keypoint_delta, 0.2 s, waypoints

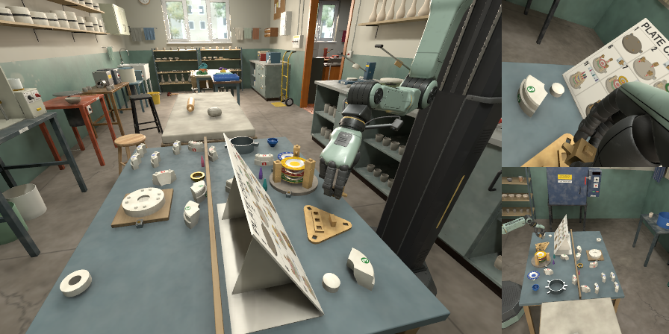R 241 360 525, 1 100 3, -66 4 -75, 21, tips 20 36 148, 31 76 150, 8 76 149, -14 51 67. Base. Camera 501, 0 48 88, 100 1 0

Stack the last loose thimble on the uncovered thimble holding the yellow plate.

R472496547486501491511500510t501516495i499493498m500492497r500499500
